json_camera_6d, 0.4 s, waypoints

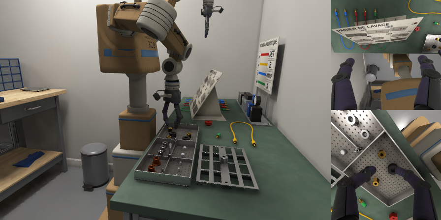R 26 58 836, -1 97 25, -56 -21 80, 38, tips 0 -28 146, 0 27 147. L 239 -445 1171, -1 97 25, -16 25 -96, 126, tips 0 75 146, 0 -74 147. Base. Camera 1218, 1 -97 -25
{"right": {"position": [0.026, 0.058, 0.836], "rotation": [-0.826, 0.136, -0.548, -0.564, -0.209, 0.799], "gripper": 0.038, "thumb": [0.000, -0.028, 0.146], "index": [0.000, 0.027, 0.147]}, "left": {"position": [0.239, -0.445, 1.171], "rotation": [0.987, 0.052, -0.152, -0.160, 0.249, -0.955], "gripper": 0.126, "thumb": [0.000, 0.075, 0.146], "index": [0.000, -0.074, 0.147]}, "base": [0.000, 0.000, 0.000]}

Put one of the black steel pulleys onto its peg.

{"right": {"position": [0.034, 0.068, 0.873], "rotation": [-0.816, 0.139, -0.562, -0.579, -0.208, 0.789], "gripper": 0.038, "thumb": [0.000, -0.028, 0.146], "index": [0.000, 0.027, 0.147]}, "left": {"position": [0.239, -0.445, 1.172], "rotation": [0.987, 0.051, -0.152, -0.160, 0.247, -0.956], "gripper": 0.126, "thumb": [0.000, 0.075, 0.146], "index": [0.000, -0.074, 0.147]}, "base": [0.000, 0.000, 0.000]}
